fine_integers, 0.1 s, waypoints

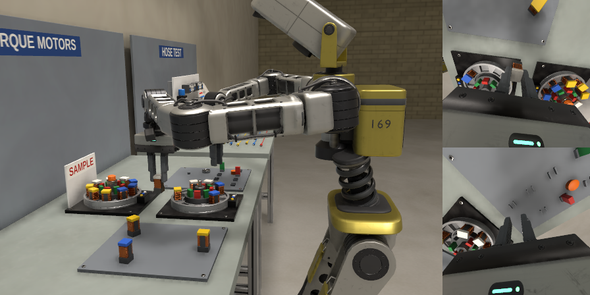R 403 -238 83, 0 0 -100, -42 -91 0, 21. L 498 80 115, 0 0 -100, 100 -7 0, 22. Base. Camera 116 1102 422, 19 -96 -21, -98 -19 -2
40320,-23780,8329,30672,-6691,-31,2080,49773,7956,11486,-23003,-21366,-64,2158,0,0,0

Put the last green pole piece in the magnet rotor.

41140,-33074,7748,31183,-3677,-6,2080,48659,834,11869,-23720,-20655,-45,0,-1,0,-3
